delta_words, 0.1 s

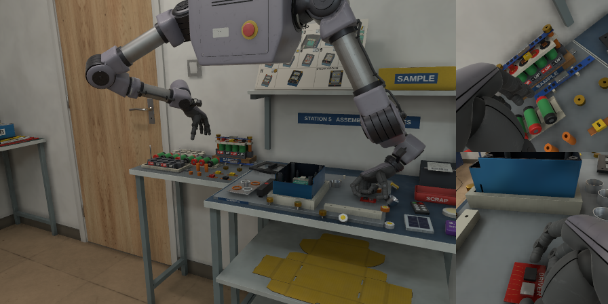R 452 434 1070, -28 83 -49, -80 8 59, 26, tips 15 18 108, 23 74 109, 5 44 74, -11 40 66, -27 38 60. L -129 273 1468, 0 100 0, -48 0 -88, 96, tips 15 12 123, 26 -105 124, 5 -106 125, -16 -106 122, -40 -102 103. Base. Camera 451, -1 23 97, 100 3 0

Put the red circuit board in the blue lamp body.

R right 0 tipaway 0 close 3t501505500i500497500m500500500r500500500l500500500 L right 0t500500500
